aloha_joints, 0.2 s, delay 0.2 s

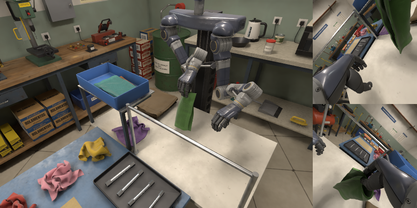R joints -81 50 24 81 -54 -86 34, 412 221 272, 21 3 -98, 97 13 21, 2, tips 15 39 124, 21 54 126, 4 56 125, -12 45 120, -28 50 110. L joints 65 24 -10 96 52 -98 -65, 415 445 171, 23 0 -97, -87 45 -20, 50, tips 15 -14 124, 21 -79 125, 4 -80 125, -12 -80 122, -28 -82 110. Torso joints 628. Base. Camera 1129 740 845, -55 -59 -58, -71 70 -5
[1.128, 0.424, -0.174, 1.673, 0.905, -1.715, -1.142, 0.52, 0.015, -0.014, 0.124, 0.021, -0.079, 0.125, 0.004, -0.080, 0.125, -0.012, -0.080, 0.122, -0.028, -0.082, 0.110, -1.406, 0.868, 0.410, 1.409, -0.937, -1.506, 0.598, 0.02, 0.015, 0.039, 0.124, 0.021, 0.054, 0.126, 0.004, 0.056, 0.125, -0.012, 0.045, 0.120, -0.028, 0.050, 0.110, 0.628, 0.000, 0.000, 0.000]

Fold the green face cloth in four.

[1.128, 0.424, -0.174, 1.674, 0.905, -1.715, -1.142, 0.52, 0.015, -0.014, 0.124, 0.021, -0.080, 0.125, 0.004, -0.080, 0.125, -0.012, -0.079, 0.122, -0.028, -0.082, 0.110, -1.405, 0.870, 0.409, 1.408, -0.938, -1.508, 0.596, 0.00, 0.020, 0.077, 0.103, 0.019, 0.029, 0.114, 0.004, 0.045, 0.119, -0.012, 0.045, 0.119, -0.028, 0.050, 0.110, 0.628, 0.000, 0.000, 0.000]
